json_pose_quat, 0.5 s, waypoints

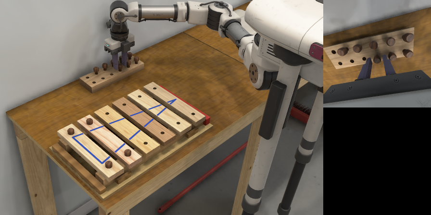R 817 111 60, 0 0 -100, 0 -100 0, 31. Base. Camera -292 1008 994, 54 -56 -63, -69 -72 4
{"arm": {"position": [0.817, 0.111, 0.060], "rotation": [0.002, -1.000, 0.000, -0.002], "gripper": 0.031}, "base": [0.000, 0.000, 0.000]}

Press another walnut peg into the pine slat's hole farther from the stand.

{"arm": {"position": [0.817, 0.110, 0.059], "rotation": [0.003, -1.000, 0.000, -0.002], "gripper": 0.000}}
